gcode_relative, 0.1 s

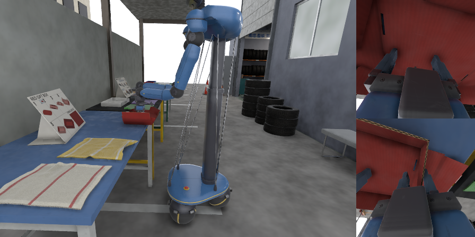R 503 -170 848, 1 0 -100, 37 -93 0, 38. L 467 24 815, 0 0 -100, -5 -100 0, 94. Base. Camera 195 1505 1232, -2 -97 -26, -100 1 3

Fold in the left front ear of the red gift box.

T1 G91 G1 X0.4 Y7.1 Z0.2 A0.3 B0.3 C-3.7 S37.6
